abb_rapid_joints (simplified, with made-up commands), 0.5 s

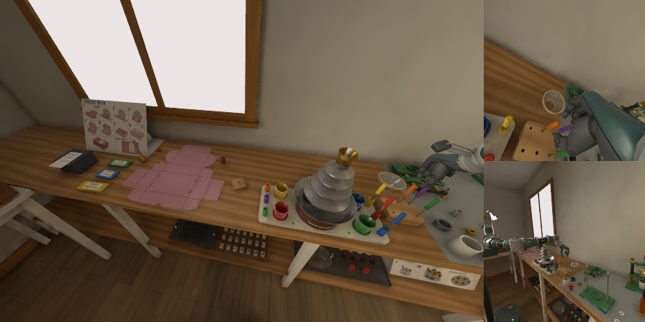R joints 88 65 -85 64 80 -57 13, 646 -504 188, -1 1 -100, 98 -22 -1, 19, tips 15 23 124, 15 71 125, 7 43 74, -10 41 66, -21 39 60. Torso joints 676. Base. Camera 136 13 605, 73 18 -66, 23 -97 0
MoveAbsJ [88.3,65.3,-85.1,64.0,80.3,-56.7,13.5], v10, fine, tool0;
g_MoveTo 18.6;
Set_thumb [15.0,23.2,124.1];
Set_index [15.4,70.6,125.0];
Set_middle [6.6,43.1,74.3];
Set_ring [-9.8,40.8,66.3];
Set_little [-21.5,39.3,59.7];
Set_torso [675.8];
Set_base [0.0,0.0,0.0];

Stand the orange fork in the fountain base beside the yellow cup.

MoveAbsJ [86.7,62.0,-85.3,56.9,82.2,-53.8,9.4], v60, fine, tool0;
Set_thumb [14.9,23.1,124.1];
Set_index [15.2,70.9,124.8];
Set_middle [6.5,43.3,73.8];
Set_little [-21.0,39.3,59.5];
Set_base [0.1,-0.2,0.0];
